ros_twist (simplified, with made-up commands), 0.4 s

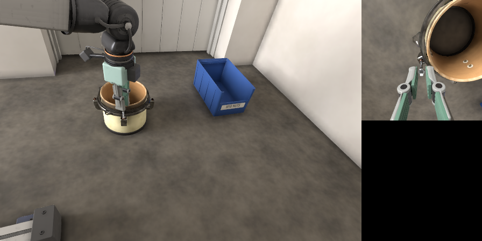R 907 338 156, 0 0 -100, 58 81 0, 13. Base. Camera 859 -141 555, 32 65 -69, 94 -32 13

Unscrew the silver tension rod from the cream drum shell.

twist: {linear: {x: 0.000, y: 0.000, z: 0.000}, angular: {x: 0.00, y: 0.00, z: -2.14}}
gripper: {position: 0.013}
cmd_vel: {linear: {x: 0.000, y: 0.000}, angular: {z: 0.000}}
